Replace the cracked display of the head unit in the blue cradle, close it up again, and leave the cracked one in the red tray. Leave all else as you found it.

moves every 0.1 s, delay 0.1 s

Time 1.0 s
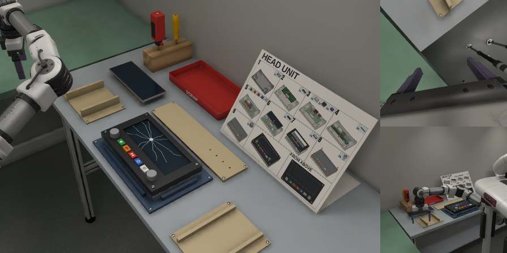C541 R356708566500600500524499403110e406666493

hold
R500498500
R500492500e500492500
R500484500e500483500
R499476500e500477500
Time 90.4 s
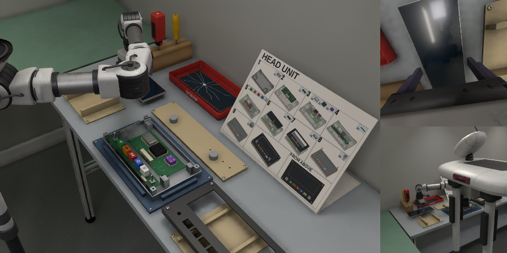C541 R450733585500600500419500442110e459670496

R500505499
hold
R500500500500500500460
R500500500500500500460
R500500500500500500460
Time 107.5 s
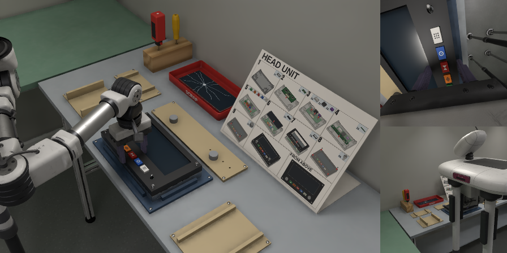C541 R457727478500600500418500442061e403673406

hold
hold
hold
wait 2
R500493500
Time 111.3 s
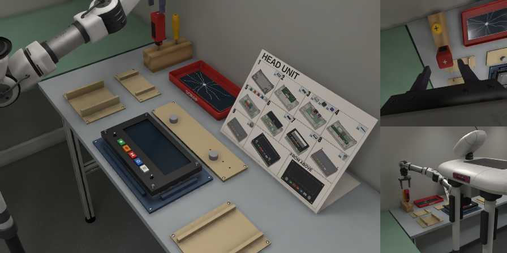C541 R469679621500600500558500418066e440643540

R501500500500500500500
hold
R500500500
R500503499e500505500
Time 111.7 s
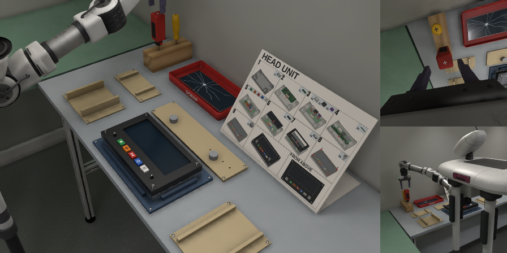C541 R469679622500600500558500418066e439643540

R501514499
R502527499500499501500
R502538499
R501542499
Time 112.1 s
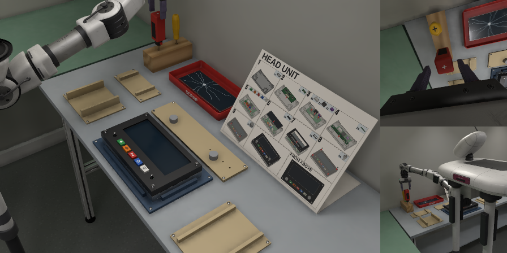C541 R470686621499600500558501419066e441647539

R500538500
R500528500
R499515500
R500505500
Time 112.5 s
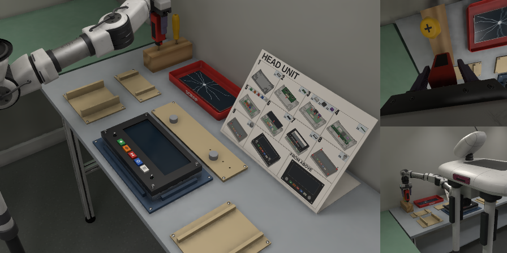C541 R470701621499600500558501419066e445655535

hold
R500500500501500500460
R500500500500500500460
R500500500500500500460
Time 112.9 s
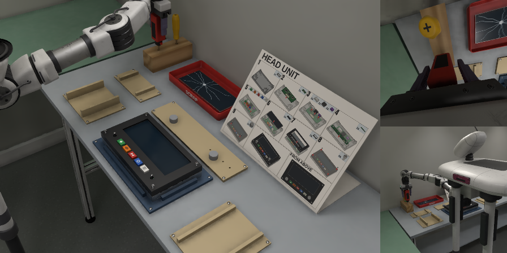C541 R470701621499600500558501419066e445655535

hold
hold
R500500500500500500460
R500500500500500500460
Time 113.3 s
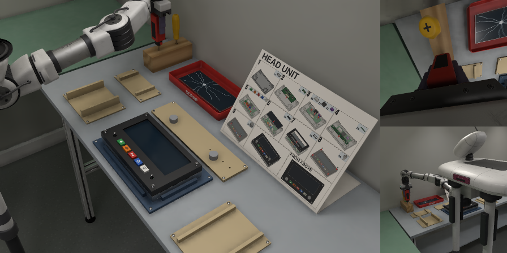C541 R470701621499600500558501419042e445655535

R500500500500500500490
R500500500500500500490
R500500500500500500490
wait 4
R500486500
R501472500
R500458500
R499455499
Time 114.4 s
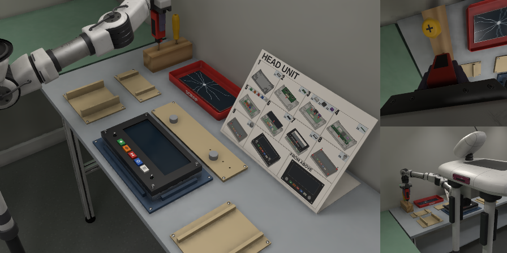C541 R470694621498600500558501419042e443650537

R493457496500501500500
R486465492500503500500
R476478487500509500500
R468489481500515500500
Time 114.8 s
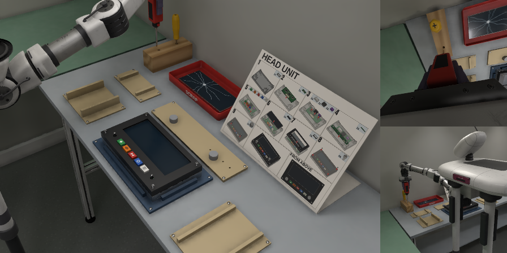C541 R466678619499600501556501417042e443643534

R459497477500519500500
R454501474499520501500
R450502473499520501500
R450503473500520501500
